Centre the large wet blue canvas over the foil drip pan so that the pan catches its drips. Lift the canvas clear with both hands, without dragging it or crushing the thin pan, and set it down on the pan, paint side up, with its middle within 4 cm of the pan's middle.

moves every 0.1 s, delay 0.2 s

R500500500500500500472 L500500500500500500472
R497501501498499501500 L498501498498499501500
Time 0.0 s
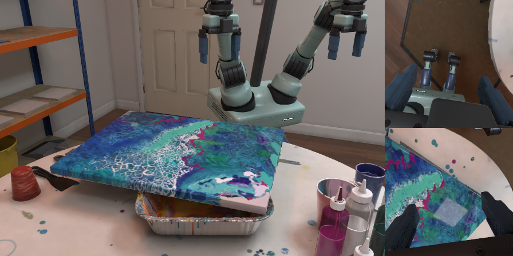C523 R521558510500600500592500540094e526526580 L624561531500600500408500460094e632536598

R492502503496498504500 L494502496496498504500
R484505507493496507500 L488505494493496507500
R477508511489494510500 L482508491489494510500
R472512513487493512500 L478511489487493512500
R469513515486492512500 L477512489486493513500
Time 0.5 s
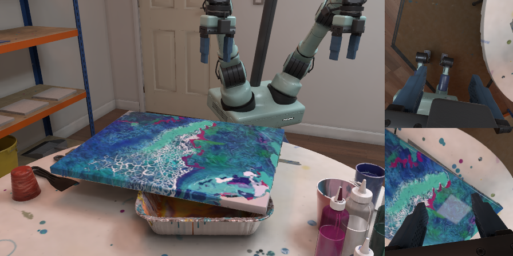C523 R517560512494600493590508543066e526524585 L621562530494600494410492457066e634534601

R468515515486492512500 L477514488486492513500
R466517515486493512500 L476516488486492513500
R466518516486493513500 L476518488486492513500
R465520516486493513500 L477519488486493512500
R465521517487493513500 L477520488486493513500
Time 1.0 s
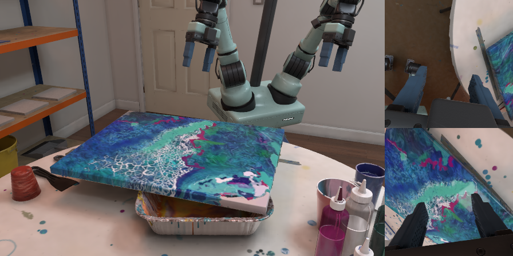C523 R500568520475591467578539548066e523518613 L609570524475591468422461451066e642527614

R465522517487493512500 L476520488485493513500
R466523517486492512500 L477521488485492513500
R466523517486492512500 L477522487486492512500
R467524516486493513500 L478523487486492512500
R468524515486493513500 L477524487486493513500
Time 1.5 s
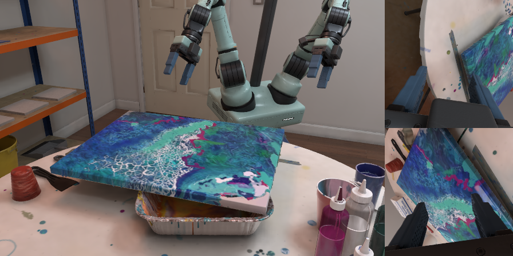C523 R485578527464576446563563546066e524519629 L599579518464576447437438454066e645525619

R471525515486492512500 L477524488486493513500
R473526515487492512500e533490462 L478524488486493513500
R474526514487492512500e522492446 L477524488486493512500
R473524513486493512500e498498443 L478524488486492512500
R475523512485493512500e476505445 L478523489486492512500
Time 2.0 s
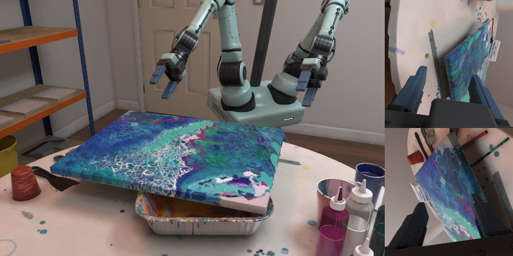C523 R469591535458552425540584535066e536516621 L587592512457551425460415465066e642527614

R478522511485493513500 L479522490486492513500
R481521509485493513500 L481522490486492513500
R484521508486493513500 L481521490486493513500
R487520506486492513500 L481520490485493512500
R491519504486492513500 L482519490485492512500
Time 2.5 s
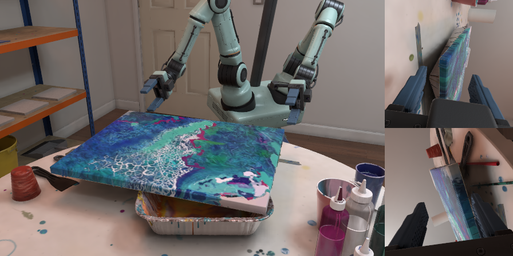C523 R459602541460524412518597518066e519523593 L577603507460524412482403482066e632534600

R495516502487493511500 L484515492487493511500
R498513500489494509500 L488511494490494509500
R501507499492496506500 L493507497494497506500
R501503500
hold
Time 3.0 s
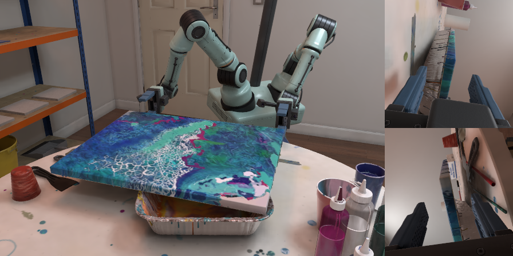C523 R457610542467501406500600501066e502543574 L570610504467501406499400499066e622548587

hold
hold
R498499492 L498499492
R495498483 L495498483499500500500
R491498472 L491498472e489510494
R489499466500500499484 L489499466500500499484
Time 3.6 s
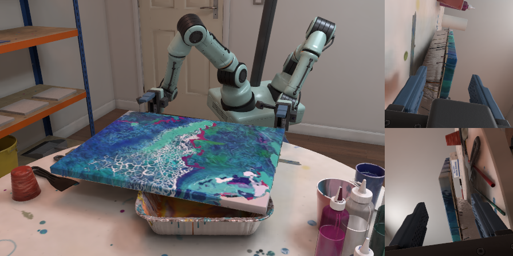C523 R456610542467500405500600500066e501544573 L569610503467500406500400500066e622548586

R490499468 L489499469
R493499476 L492499476
R496500487 L496499487500500500500
R498500495
hold
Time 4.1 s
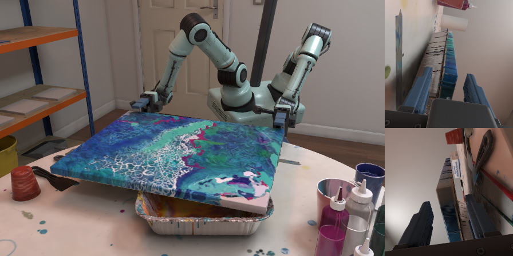C523 R452609528468500405501600500050e504543571 L565609489467500406500400500050e617554583

R500500500500500500490 L500500500500500500490
hold
hold
hold
R500500500500500500460 L500500500500500500460
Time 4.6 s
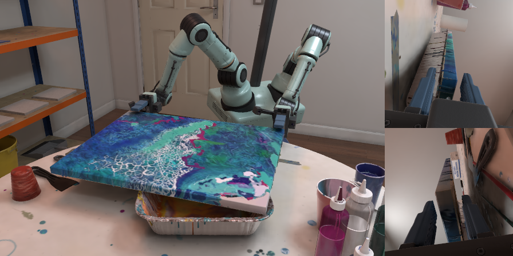C523 R452609527468500405501600500040e504543571 L564609488467500406500400500040e617554583

hold
hold
hold
R500499500500500500500
hold
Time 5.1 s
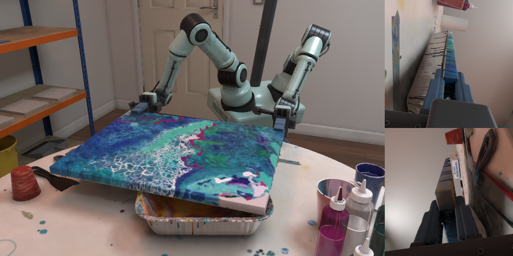C523 R452609527468500405500600500023e504543571 L564609488467500406500400500018e617555583

hold
R500495500 L500494500
R500489500 L500488500
R500479501 L500479500
R500473501 L500473500
R500471501 L500471500
R500476500 L500473500493500502500
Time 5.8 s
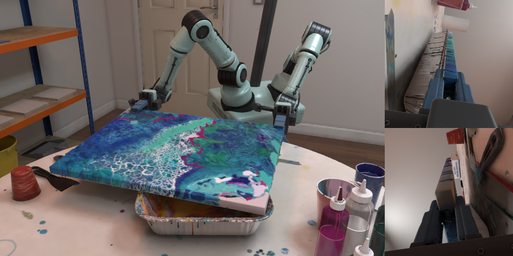C523 R452606527468501405500600501023e506540574 L564606488467503406499400497019e618551584

R500484500 L500482500492500502500
R500492500 L500492500494500502500
R500498500
R500498500497500500500
hold
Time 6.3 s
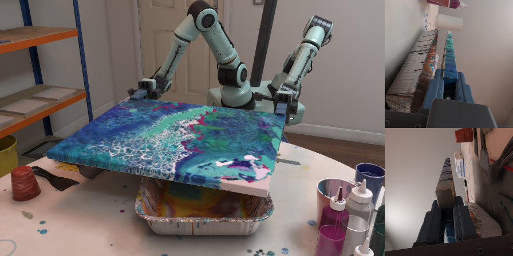C523 R451597527468501405501600501019e511533580 L564597488467501405500400499019e619547587

L500498500496500501500
hold
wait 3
L500497500
R501497500
hold
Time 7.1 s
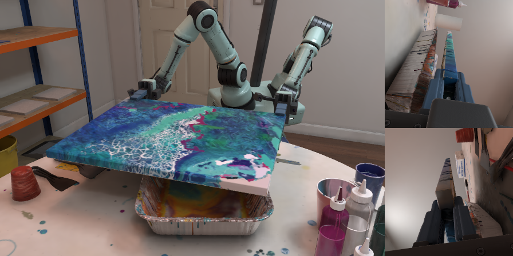C523 R451597527468501405500600501019e510533580 L564597488467500405500400500019e619547587

hold
hold
R506499496497501500500 L504498493
R512499491 L509498485496501501500
R520498483498502500500 L517498474497502501500
R526497478498503500500 L521498467497503501500
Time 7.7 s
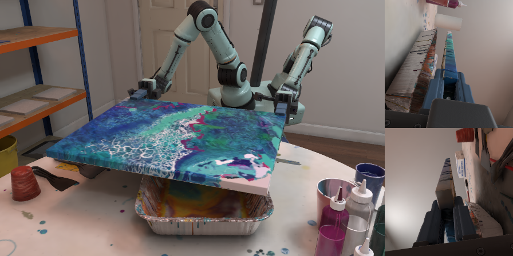C523 R452597526467500406500600500019e511533580 L565596487467500406500400500019e620548587

R529497476498503500500 L523497463497503501500
R529498475497502500500 L523498462496503501500
R529500475498502500500 L522500462497503501500
R528503477498501500500 L522503465496502501500
R520509484498500500500 L516509476
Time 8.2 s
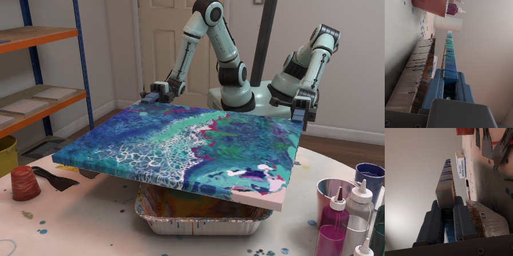C523 R464597515461500408500600500019e517528582 L575596470461500408500400500019e627558580

R510515492 L508515488496500501500
R503520498 L501519496
R502520500 L500519499
R502516501 L501516500
R502510501 L500511500
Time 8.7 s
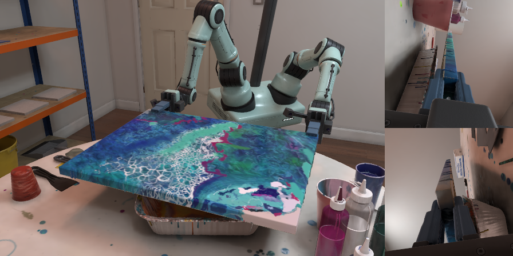C523 R471603510459500409500600500019e516533575 L580603461459499409500400501019e629568576

R501506501 L500506500
R501504500 L500504499
R501503500 L500502499
L500501499
R501500500
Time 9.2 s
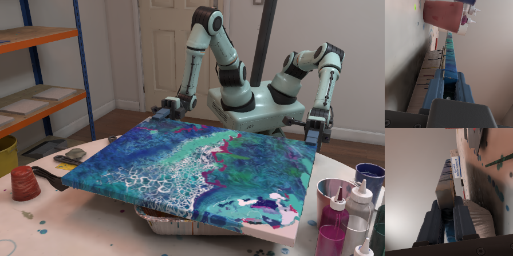C523 R471608510459500409500600500019e515536571 L580608461459499409500400501019e629571575

hold
hold
R501499500500499500531 L500499500500499500531
hold
L500500500500499500500
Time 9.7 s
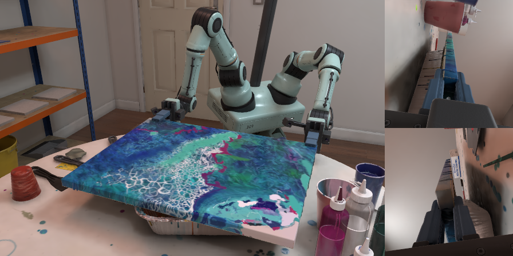C523 R471609510459500409500600500019e514537570 L580609461459499409500400501019e628571575

hold
R501501503 L502501504e499495502
R503500508 L505500512
R506500514 L510499522
R508499519 L514499531
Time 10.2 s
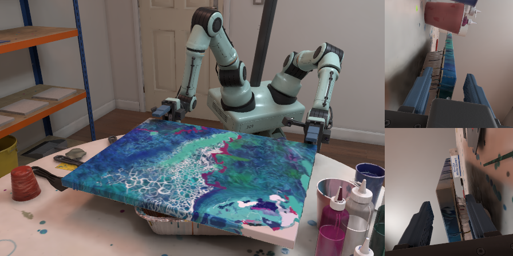C523 R472609511460500409500600500050e514537571 L581608463460499409500400501050e628569576

R509500521 L516494536
R509500523 L516487539
R508500520 L515483535
R506500513 L513483528
R503500506 L508487518
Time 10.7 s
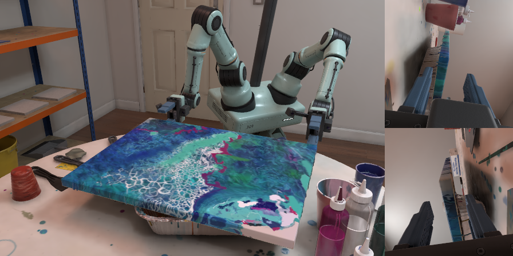C523 R475609520460500409500600500050e514536573 L587605478460499408500400501050e635558581

L503494509
hold
R500500500
L500499500
R499500501
R493500507
R486500516
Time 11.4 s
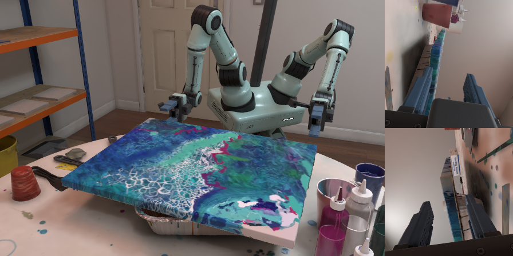C523 R476609522460500409500600500050e514535573 L590601484460499408500400501050e639551587

R480500525
R479500529
R481500527
R485500522
R492500513
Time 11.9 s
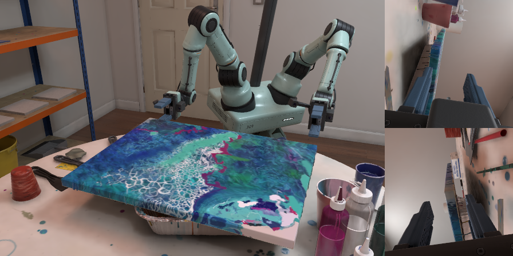C523 R470609530460500409500600500050e511537574 L590601484460499408500400501050e640551587

R497500505
hold
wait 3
R500501499
hold
hold
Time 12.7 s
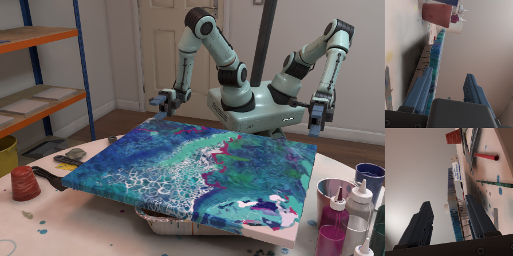C523 R466609536460500409500600500050e508538574 L590601484460500408500400501050e639551587

hold
hold
hold
hold
hold
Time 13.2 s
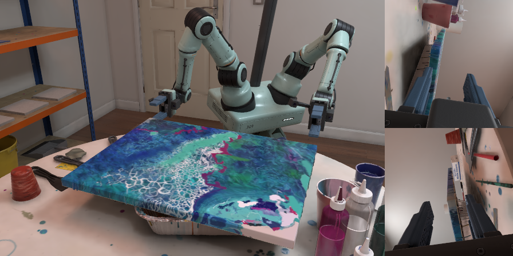C523 R466609536460500409500600500050e508538574 L590601484460499408500400501050e639551587

hold
hold
hold
hold
hold
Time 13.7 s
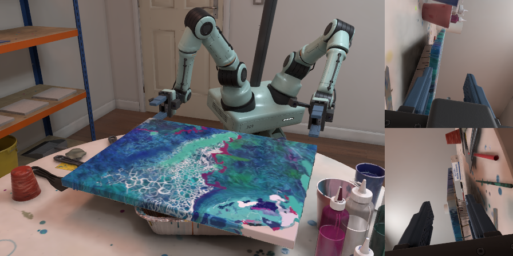C523 R466609536460500409500600500050e508538574 L590601484460500408500400501050e639551587

done
